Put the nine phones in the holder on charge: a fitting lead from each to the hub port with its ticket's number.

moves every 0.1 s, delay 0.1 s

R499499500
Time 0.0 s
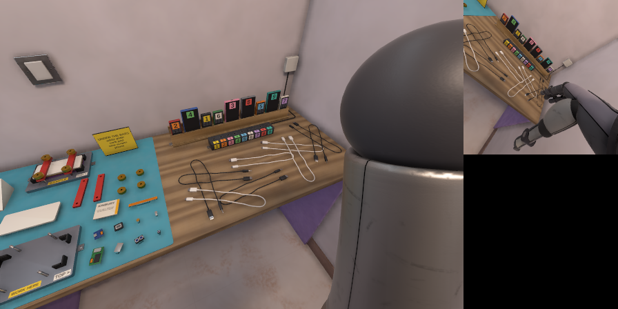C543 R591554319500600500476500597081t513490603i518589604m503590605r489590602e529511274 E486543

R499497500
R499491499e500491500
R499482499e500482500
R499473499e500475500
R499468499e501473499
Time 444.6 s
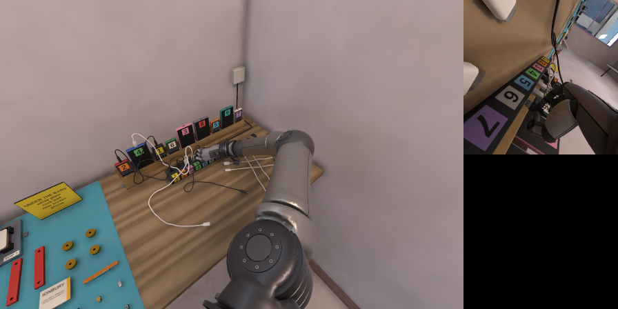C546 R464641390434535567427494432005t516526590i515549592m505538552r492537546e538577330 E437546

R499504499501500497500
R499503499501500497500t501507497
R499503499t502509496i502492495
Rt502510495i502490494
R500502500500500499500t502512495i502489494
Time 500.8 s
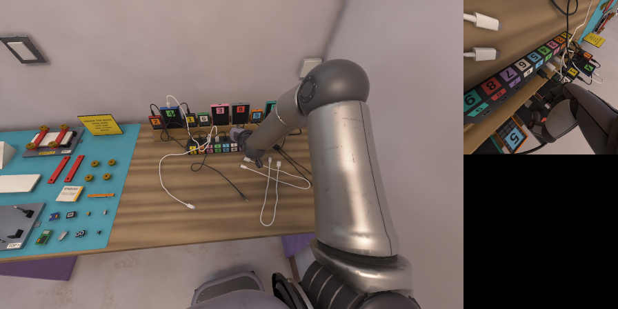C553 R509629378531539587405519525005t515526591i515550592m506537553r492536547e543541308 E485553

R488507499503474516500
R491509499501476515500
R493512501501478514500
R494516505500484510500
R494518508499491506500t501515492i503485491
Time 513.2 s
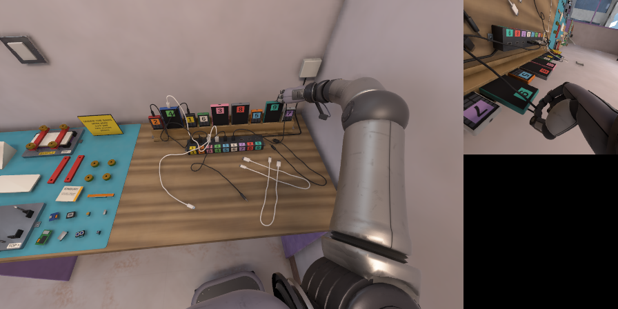C553 R549606403489558581401500486000t516533590i516541591m505536554r492534550e559548307 E485553

R494458509509500502500m500501499
R495459506508500501500r500501499
R496461503507500501500r500501499
R496466500505500501500
R496472498504500501500r500501499
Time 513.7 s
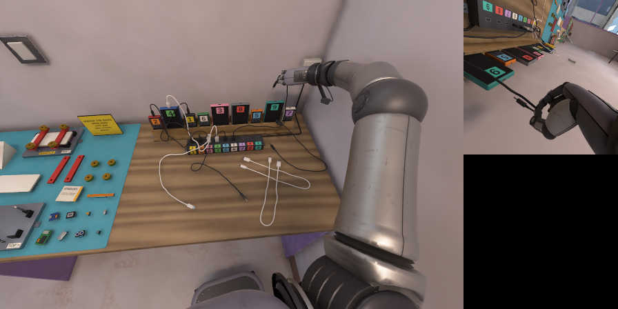C553 R547588406488548587401500486000t516533590i516541591m505538553r492536547e559541304 E485553

R497482497
hold
hold
hold
hold
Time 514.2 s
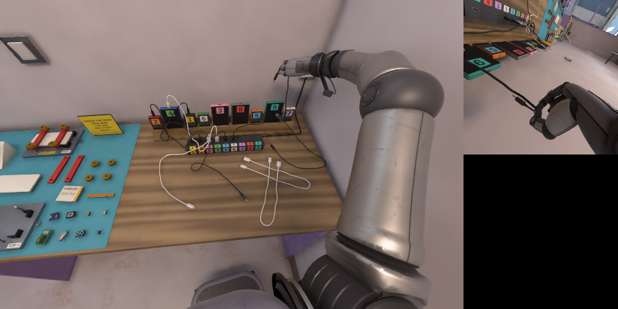C553 R546583406487545588401500486000t516533590i516541591m505538553r491536547e559539303 E485553

hold
hold
hold
R500507498499500499500
R502516498498500499500
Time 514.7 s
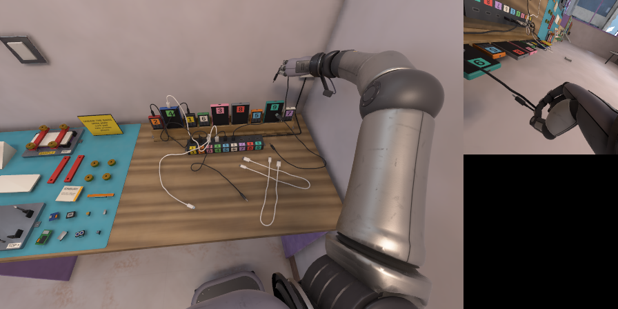C553 R546583406487545588401500486000t516533590i516541591m505538553r491536547e559539303 E485553

R503528496497500499500
R504535494495500499500
R504539492494500499500
R504540490493500499500
R504540489492500499500e504517505
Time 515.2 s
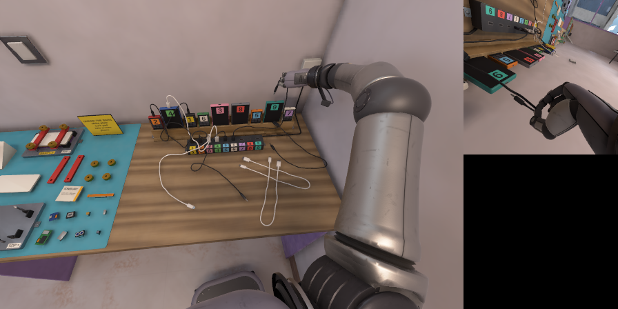C553 R548597404488551585401500486000t516533590i516541591m505538553r491536547e559545306 E485553

R505539490491500499500
R505534491491500499500
R504529493492500499500
R502521494494500499500
R500513496496500499500t500509495i502491494
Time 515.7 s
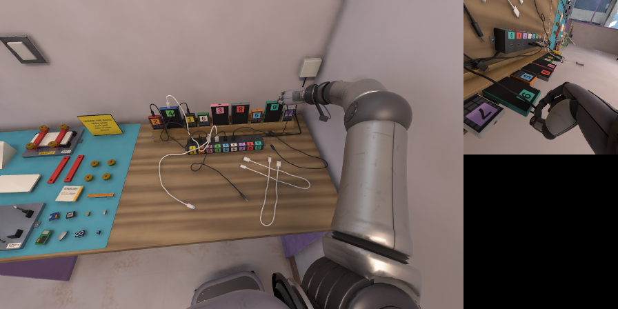C553 R550613400489562578401500486000t516533590i516541591m505538553r491536547e559552308 E485553

R500507497t500503498i501498497m500500502r500499502
Rt499493501i499511500m500500504r500498505
Rt498485501i497520501m500500507r500499505
Rt499483501i497519500r500498506
Rt499489500m500500505r500499504
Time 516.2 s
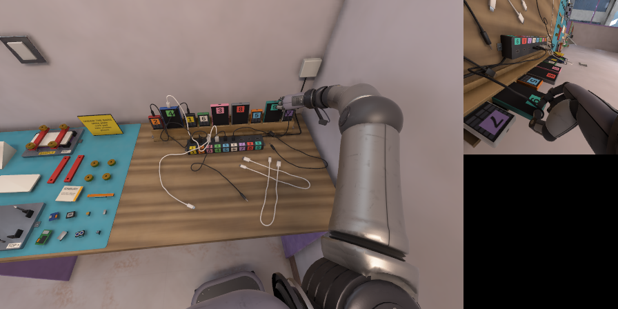C553 R551616400489564576401500486010t514523591i515555592m505537558r492535552e559553308 E485553

Rt499496500i499504500m500499503r500499503
hold
R499498498r500500501
R500494495
R501490490
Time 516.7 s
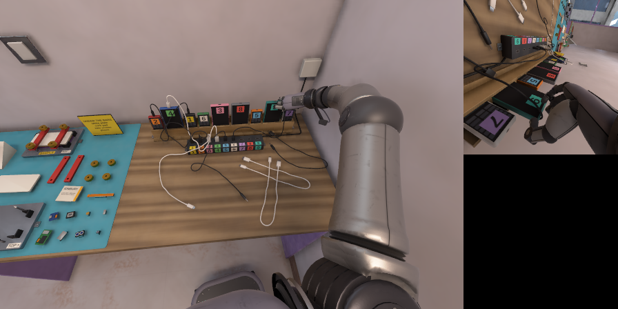C553 R551616400489564576401500486020t513517591i514562592m505536562r492533555e559552308 E485553

R502485483
R502482478
R501485482
hold
hold
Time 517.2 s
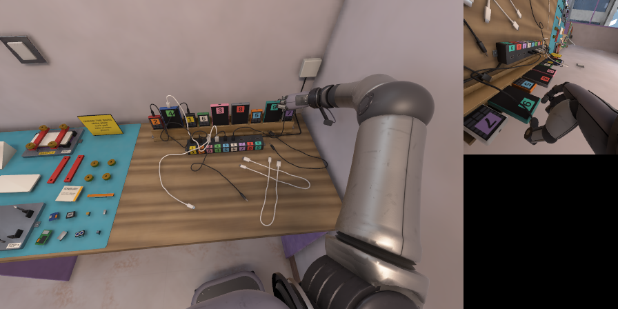C553 R552610393489564576401500486020t513517591i514562592m505536562r492533556e562542304 E485553

hold
hold
R498498485t501504500i501496500
R495497472499502501500t501505500i501495500e512477483
R488500461494511509500i501495500
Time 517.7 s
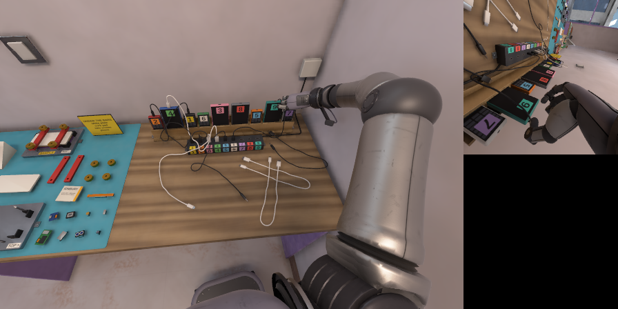C553 R552610390489564576401500486017t514518591i514560592m505536562r492533556e563539301 E485553

R480505460489521517500i500497500
R477512470484529524500t500502500i500498500
R478516483481534527500t500501500i500499500
R483518493480537528500t500500499i500497499r500500499
R489519498480538527500t500501500i500499500r500501500
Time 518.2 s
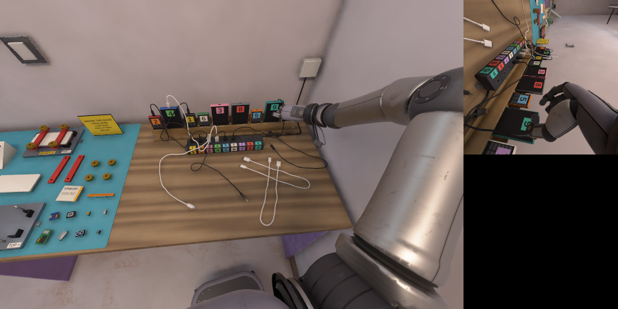C553 R544614378495576565407472525011t514522591i514556592m505536562r492533556e571534294 E485553

R496519498481537524500i500501500
R500518497482536522500
R504517497483537521500i500501500
R507516497484539521500r500499500
R512517496484542521500
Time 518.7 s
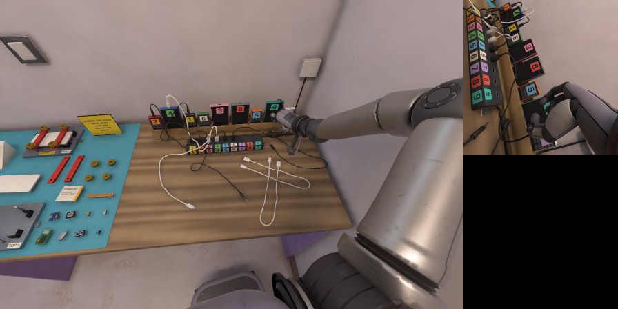C553 R543623377496590544451460578010t514523591i514556591m505536562r492534556e569535296 E485553

R516518495485543521500
R518519495486544521500
R520520496487545521500
R520521498488545522500
R520523500488545521500
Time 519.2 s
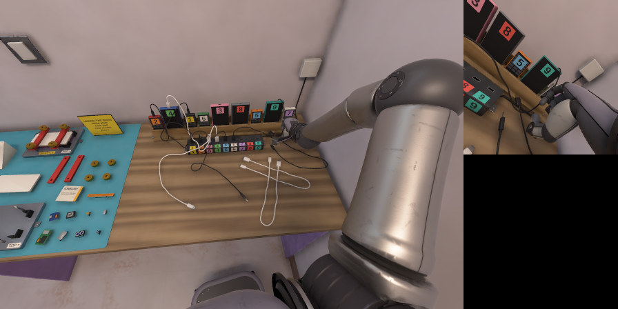C553 R550631375489595528514473595010t514523591i515556591m505536562r492533556e559534301 E485553

R519526504490542520500
R516527509492537518500
R510526514495524512500
R505523517
R502515512
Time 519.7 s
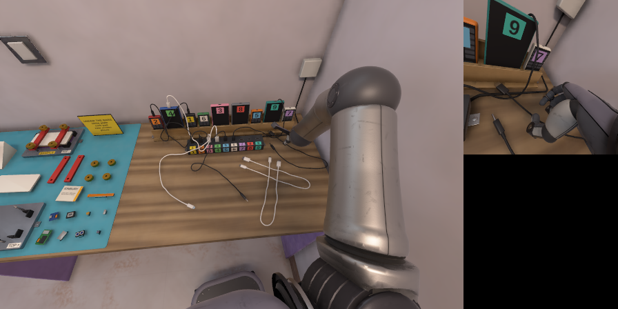C553 R558644378476594524571500571010t514523591i515556591m505536562r492533556e546543309 E485553

hold
hold
R499498499
hold
hold
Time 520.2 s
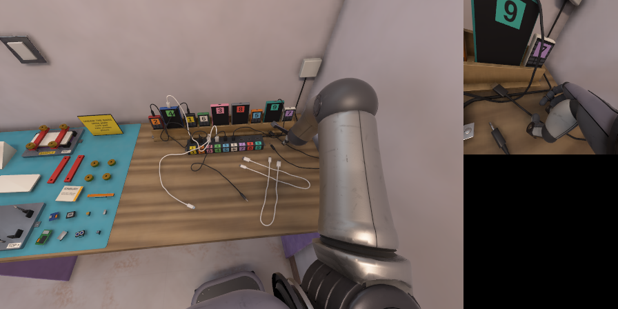C553 R558647381476594524571500570010t514523591i515556591m505536562r492533556e545546310 E485553

hold
hold
R500498499
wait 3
R495508504500501500500
R491516508
R490521508
R492518505
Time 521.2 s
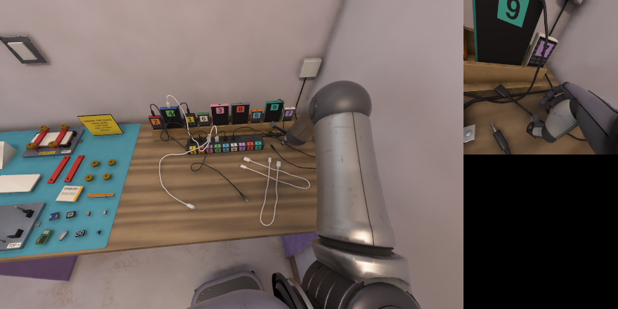C553 R557649382476594524572500569010t514523591i515556591m505536562r492533556e543548311 E485553

R496511502
hold
hold
Rt500503500i500496500
Rt500504500i500495500
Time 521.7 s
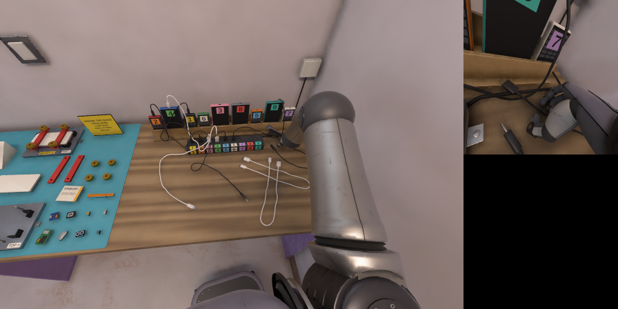C553 R555654384476594524572500569010t514524591i515556591m505536562r492533556e541553313 E485553

R500500499
Ri500495500
Rt500502500i501495500
Ri501495500
Rt500502500i501495500
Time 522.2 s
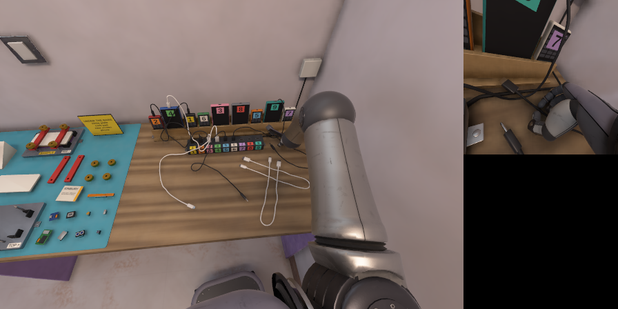C553 R555654384476594524572500569002t515528590i515548592m505536562r492533556e542553313 E485553

Rt500503500i500495500
Rt500503500i500495499
Rt500504500i501496499
Rt500504500i501496499
Ri501495498
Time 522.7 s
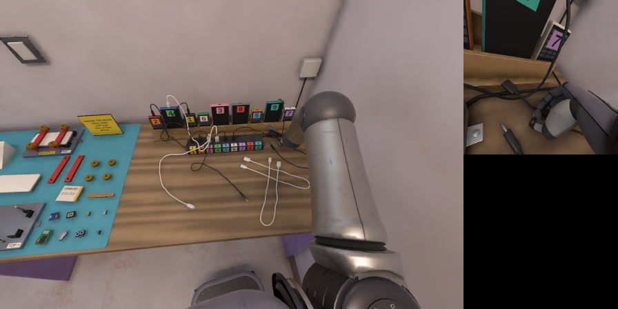C553 R555654384476594524572500569000t515531590i516543592m506536562r492533556e541553313 E485553

Rt500502499i500497498
R499500500t500505497i501494496m500500498r500501498
Rt500508495i501491494m500500497r500500497
Rt500509495i501491494
R499498500m500500497r500500498
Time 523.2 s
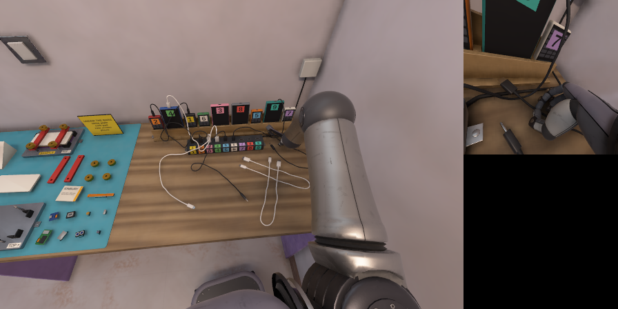C553 R555654384476594524572500569000t516531590i518543592m506536560r492534553e541553312 E485553

R499492500r500500498
R498484501m500500497r500500498
R497473501501502500500t500506497i501494496r500500498
R497466500500504500500t499504498i500496497m500500497r500500498
R500463495500508500500r500501498
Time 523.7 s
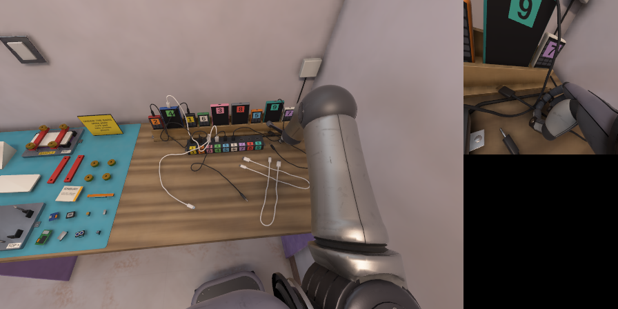C553 R554647384476594525573500568000t516531590i517543592m506536556r492534550e538548311 E485553

R504465488500511500500m500501499
R508475480500514500500t500504498r500501499
R510487473500516500500
R511501469500517499500r500501500
R512513468500517499500
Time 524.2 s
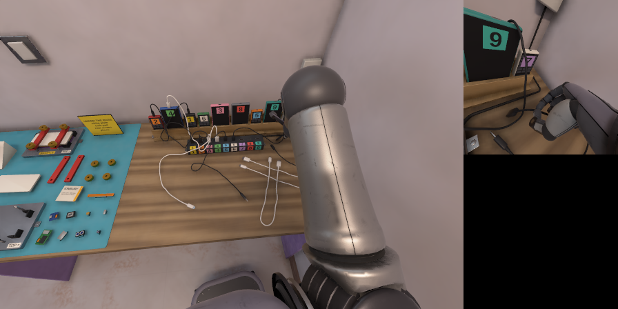C553 R558638376482594529586501552000t515531590i516543592m506537554r492535548e527539307 E485553

R511523470500516499500
R510529473500513500500
R509531477500510500500
R508528481500507500500
R505521487500504500500
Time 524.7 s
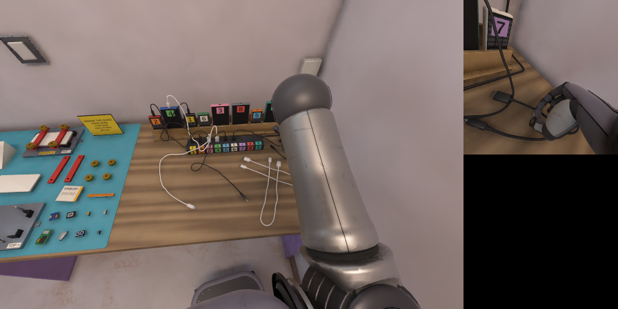C553 R563648366488594532594500535000t515531590i516543592m506537554r492536549e526543309 E485553

R502513492
R500506496
hold
hold
hold
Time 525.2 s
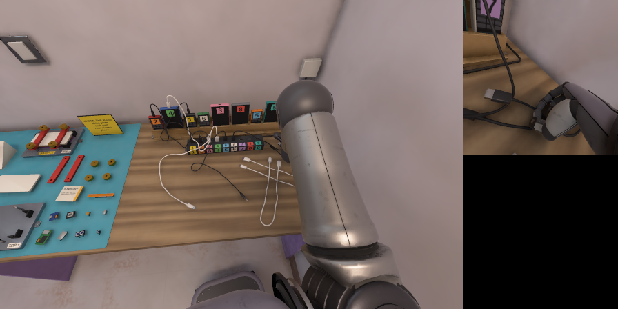C553 R564653363488594532594500533000t515531590i516543592m506537554r492536549e529547311 E485553

hold
hold
R497491504500498500500
R494483510500496500500
R490474516500494499500
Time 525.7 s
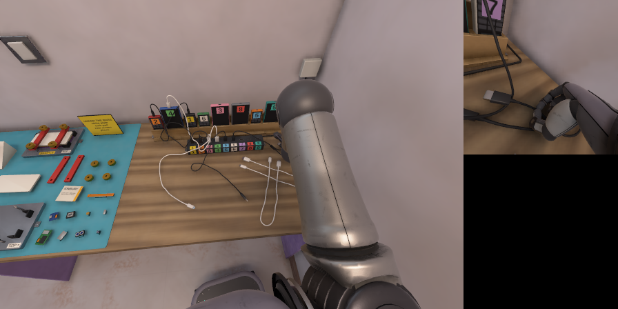C553 R563651365488594532594500535000t515531590i516543592m506537554r492536549e528546310 E485553

R488469520500493499500
R487464522500492500500
R489461521500492500500
R491460518500492500500
R493462513500494500500
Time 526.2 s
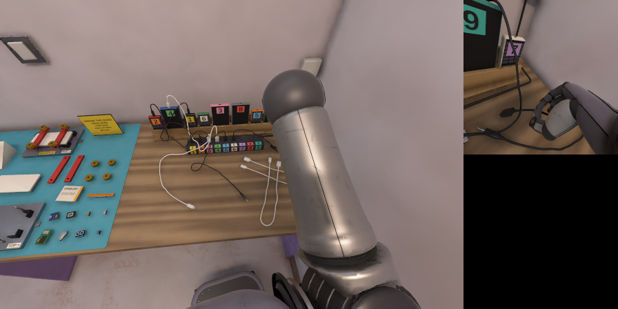C553 R558636374485594530589500545000t515531590i516543592m506537554r492536549e521539306 E485553

R495467507500496500500
R497473503
R499482501
hold
hold
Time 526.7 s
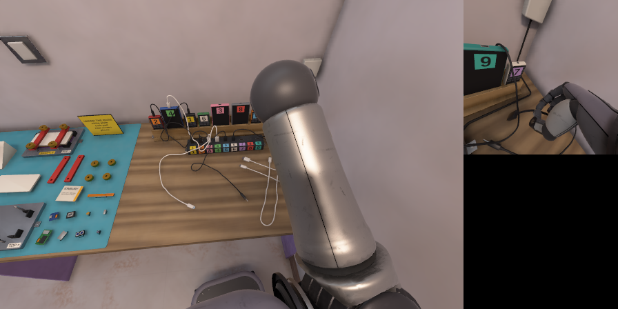C553 R557626376483594529587500549000t515531590i516543592m506537554r492536549e517535303 E485553

hold
hold
hold
hold
hold
